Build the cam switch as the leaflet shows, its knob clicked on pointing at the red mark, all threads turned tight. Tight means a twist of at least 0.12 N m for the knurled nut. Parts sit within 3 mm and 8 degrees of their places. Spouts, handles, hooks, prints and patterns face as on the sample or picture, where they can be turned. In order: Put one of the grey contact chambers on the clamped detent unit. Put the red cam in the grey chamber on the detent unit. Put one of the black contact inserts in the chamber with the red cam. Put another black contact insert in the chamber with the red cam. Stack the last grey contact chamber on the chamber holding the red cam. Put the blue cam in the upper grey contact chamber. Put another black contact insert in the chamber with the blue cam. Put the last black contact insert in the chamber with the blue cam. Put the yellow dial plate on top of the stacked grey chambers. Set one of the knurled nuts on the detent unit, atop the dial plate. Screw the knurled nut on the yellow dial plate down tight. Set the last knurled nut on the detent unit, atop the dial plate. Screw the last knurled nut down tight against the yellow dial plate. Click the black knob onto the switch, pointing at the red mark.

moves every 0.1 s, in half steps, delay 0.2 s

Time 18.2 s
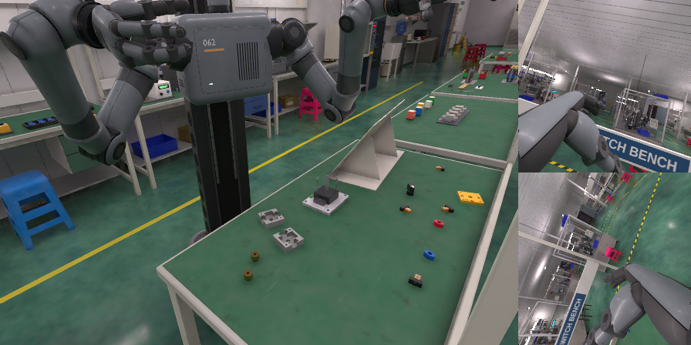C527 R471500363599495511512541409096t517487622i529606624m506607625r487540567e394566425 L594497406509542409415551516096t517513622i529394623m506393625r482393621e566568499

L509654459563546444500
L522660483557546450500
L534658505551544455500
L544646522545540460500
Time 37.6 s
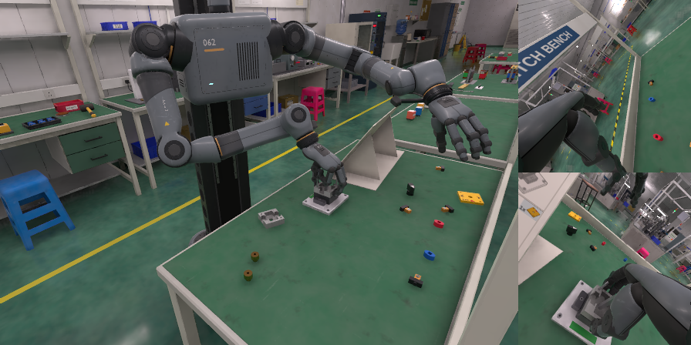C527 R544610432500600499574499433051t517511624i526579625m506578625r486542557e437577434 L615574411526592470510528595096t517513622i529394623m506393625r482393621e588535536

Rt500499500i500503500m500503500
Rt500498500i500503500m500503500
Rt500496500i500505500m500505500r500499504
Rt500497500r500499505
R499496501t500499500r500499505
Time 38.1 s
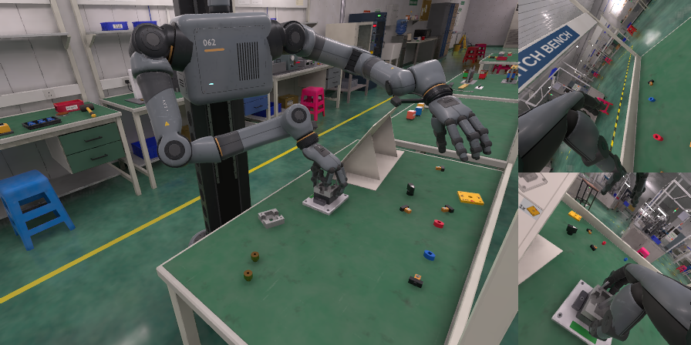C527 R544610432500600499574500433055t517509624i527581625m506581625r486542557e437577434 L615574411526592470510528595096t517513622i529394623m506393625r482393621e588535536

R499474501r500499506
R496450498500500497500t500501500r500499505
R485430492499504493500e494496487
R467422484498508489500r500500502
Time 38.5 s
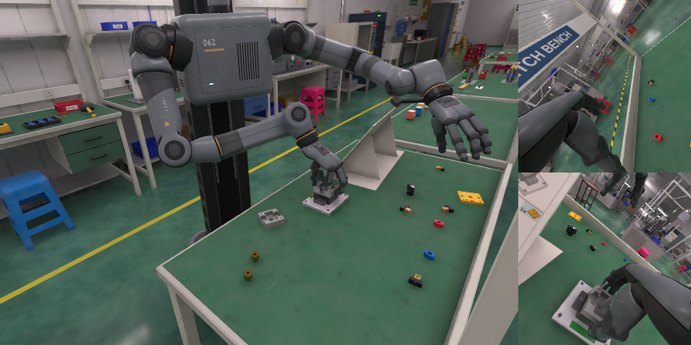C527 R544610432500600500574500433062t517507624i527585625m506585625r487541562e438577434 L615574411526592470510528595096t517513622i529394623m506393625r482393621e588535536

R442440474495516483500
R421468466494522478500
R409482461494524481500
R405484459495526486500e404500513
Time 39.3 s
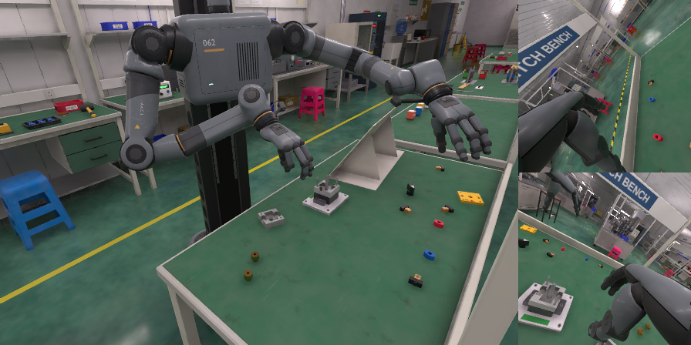C527 R517589419520598491552481417061t517508624i527585625m506585625r487540567e410578435 L615574411526592470510528595096t517513622i529394623m506393625r482393621e588535536

R441492472497516497500
R459494481497512497500
R479496489
R495500497
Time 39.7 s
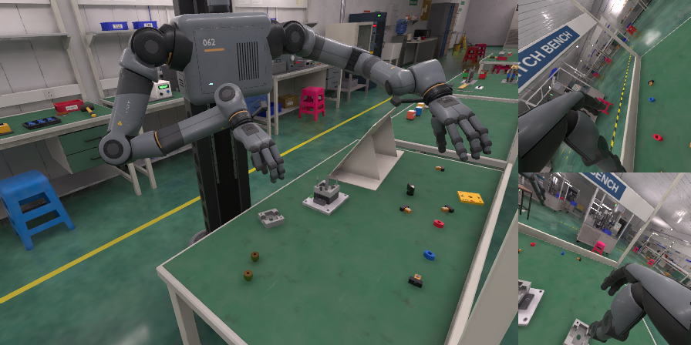C527 R502586413522597486539478410061t517508624i527585625m506585625r487540567e395575439 L615574411526592470510528595096t517513622i529394623m506393625r482393621e588535536

hold
R500500500
R500500500500502500500 B499500499
B495500492
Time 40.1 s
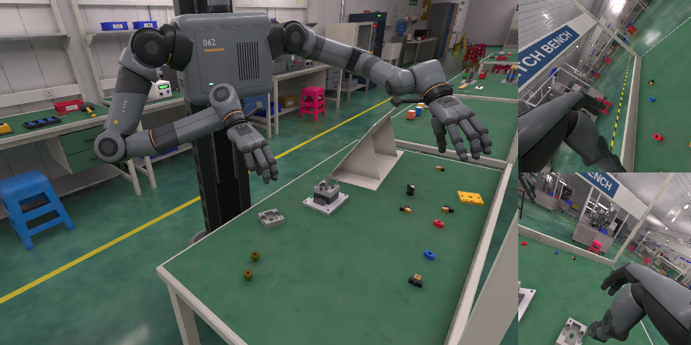C527 R498586410522596484535477409061t517508624i527585625m506585625r487540567e393574440 L615574411526592470510528595096t517513622i529394623m506393625r482393621e588535536

B487500477
R497498503 L497498500 B478501460
R494498503 B470502446
B464502437
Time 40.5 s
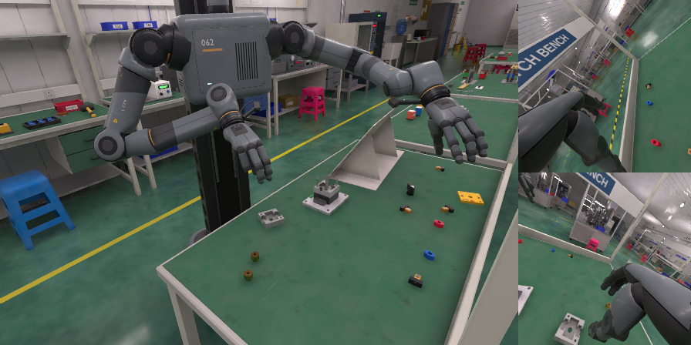C527 R493586412521596483530477407061t517508624i527585625m506585625r487540567e391574445 L610575408525592469513528595096t517513622i529394623m506393625r482393621e587535535

L497498500 B461502433
B460503431
R500498500 B461503433
B464502440
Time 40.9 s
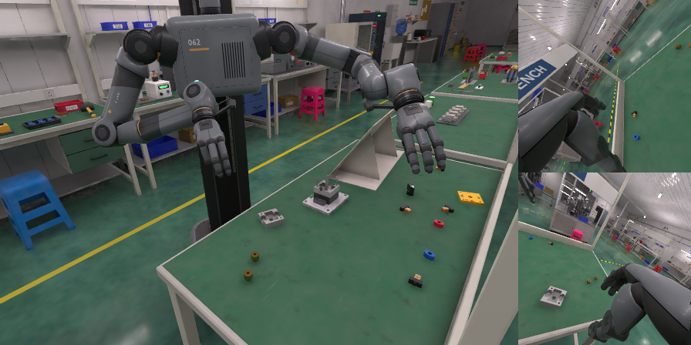C527 R471586422518596480514477404061t517508624i527585625m506585625r487540567e375574473 L586574397520592466529528591096t517513622i529394623m506393625r482393621e585535525

R500500500 B470502452
L503500499 B478501463
R504502497 L503502499 B487501478
L503504497 B497500496
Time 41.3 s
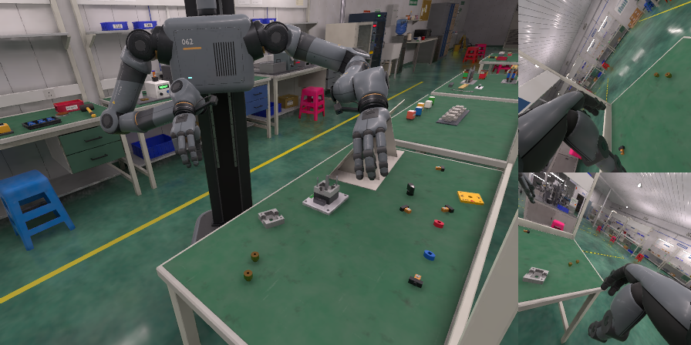C527 R448585438514596476494477403061t517508624i527585625m506585625r487540567e365574505 L555574391512592462547528583096t517513622i529394623m506393625r482393621e581535517

R503500497 L505502498 B509501512
B522501529
L503504497 B534502544
R503504495 L504506497 B542502554
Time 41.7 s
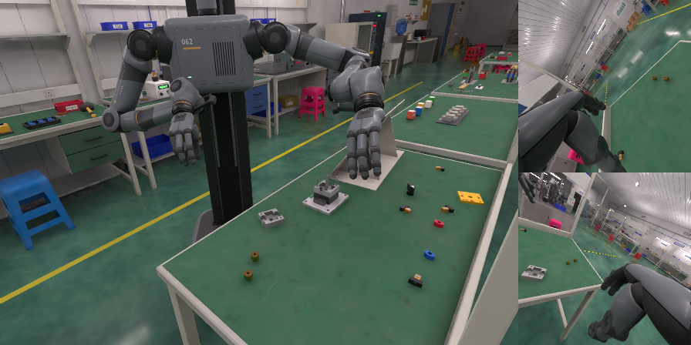C527 R447585439514596476494477403061t517508624i527585625m506585625r487540567e364574509 L554574391512592462548528583096t517513622i529394623m506393625r482393621e580535516

B547503561
B548503562
B546503559
B539502549
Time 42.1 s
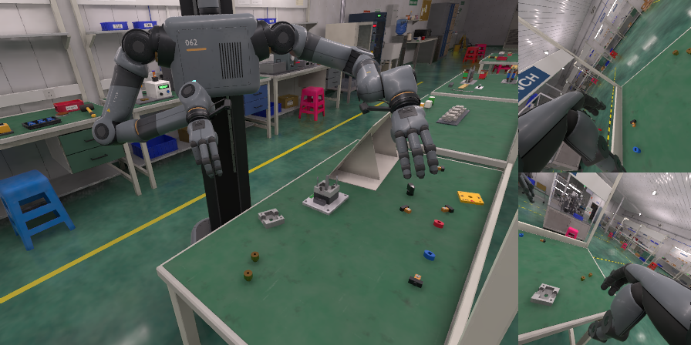C527 R469586419518596479512477403061t517508624i527585625m506585625r487540567e372574478 L583574392519592465531528591096t517513622i529394623m506393625r482393621e585534520

B528501536
B516501519
L494494503
hold
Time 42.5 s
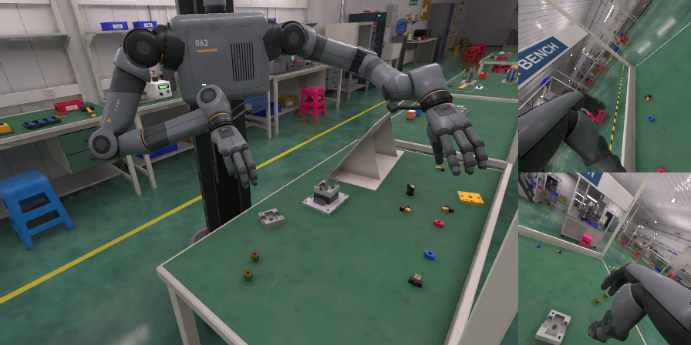C527 R488586406520596482525477406061t517508624i527585625m506585625r487540567e385574448 L605575396523592468519528594096t517513622i529394623m506393625r482393621e588534523

R496498502
hold
hold
hold
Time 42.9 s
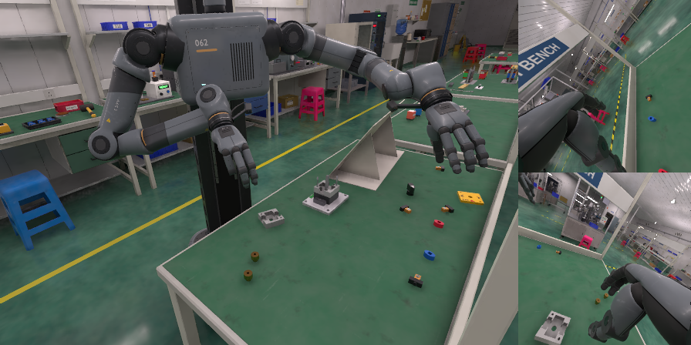C527 R487585407521596482525477406061t517508624i527585625m506585625r487540567e386574447 L604574396523592468519528594096t517513622i529394623m506393625r482393621e589535522

hold
hold
hold
hold
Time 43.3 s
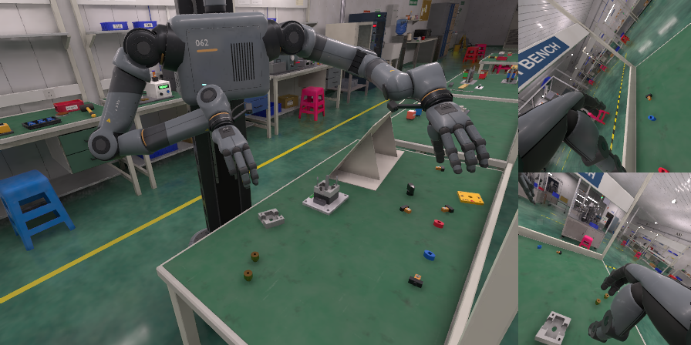C527 R488586406521596482526477406061t517508624i527585625m506585625r487540567e386574446 L604574396524592468518528594096t517513622i529394623m506393625r482393621e589535523

hold
Lm500512501r501507501
Lm500543489r503532498
Li500501500m500559465r505561475
Lm500546455r504558450
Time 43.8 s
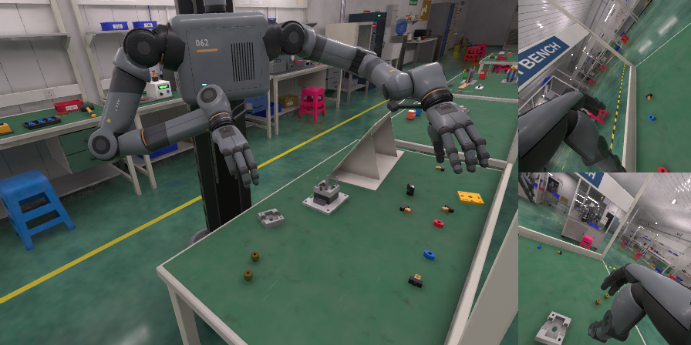C527 R488586406521596482526477406061t517508624i527585625m506585625r487540567e386574446 L605574396524592468518528594096t517513622i529394623m506395625r482394621e589535523

Lm500522465r502534453
Lm500506484
Lm500502493r500501491
Lm500501495r500500495
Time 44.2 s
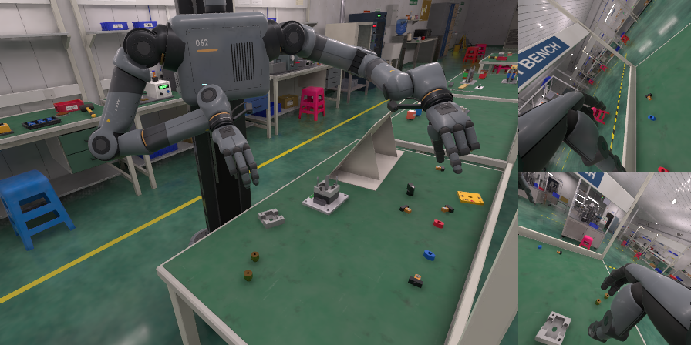C527 R488586406521596482526477406061t517508624i527585625m506585625r487540567e386574446 L605574396524592468518528594071t517513622i529395624m506454583r487460579e589535523

L500504500501502501500t500495501i499510501r500499496
L504514498504506504500t500490502i499515502r500499497
L508526500509512505500t500490501i499516501
L513536501510516507500t500488500i499513500
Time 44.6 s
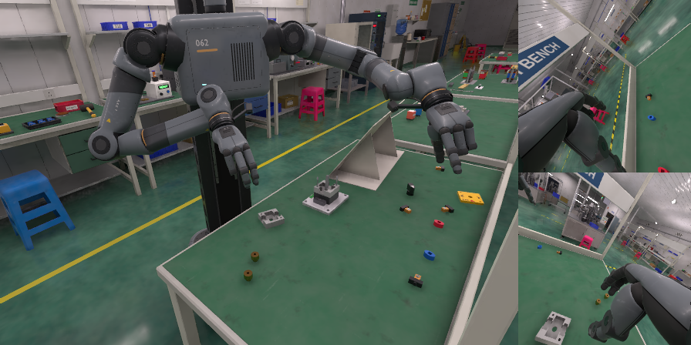C527 R488586406521596482526477406061t517508624i527585625m506585625r487540567e386574446 L605575396523592468519528594069t517512622i529397624m506456576r487460568e589534523

L514542500512518508500t500488500i499511500
L516544498514520508500t500487500i499512500
L513544498514520508500t500486500i499512500
L513544498514520508500t500488500i499511500
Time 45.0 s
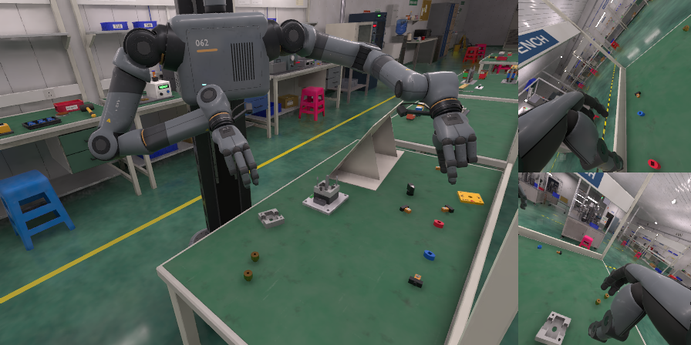C527 R488586406521596482526477406061t517508624i527585625m506585625r487540567e386574446 L607582396515595473528522593045t517498623i527416625m506457575r487460567e591531518

L513544498516520507500t500490500i500505500
L513542498517520505500t500492500i500504500
L513544498516520504500t500501500i500504499
L513544498516520504500t501489498i499516496m500500498r500500498
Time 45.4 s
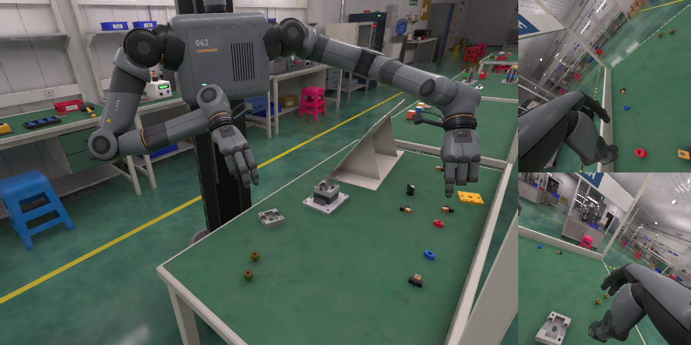C527 R488586407521596482526477406061t517508624i527585625m506585625r487540567e386574446 L610592396506598483541513590024t517483623i526429625m506457575r487460567e590535508

L513542498516518504500t500498500i500501500m500499500r500500499
L510540498514516502500t500492499i500505499m500500499
L507536498510514501500t499501501i501492502m500500501r500500501
L506532500507510501500
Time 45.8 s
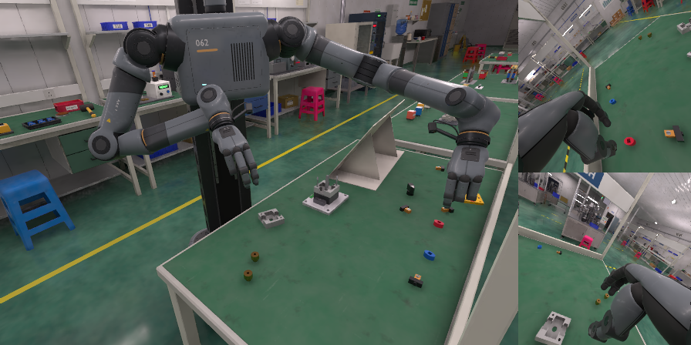C527 R488586406521596482526477406061t517508624i527585625m506585625r487540567e386574446 L612602396501600494554505584011t518475623i525439623m506456574r487460566e588539495

L503522500
L500510500t500501500
Li500499500
hold
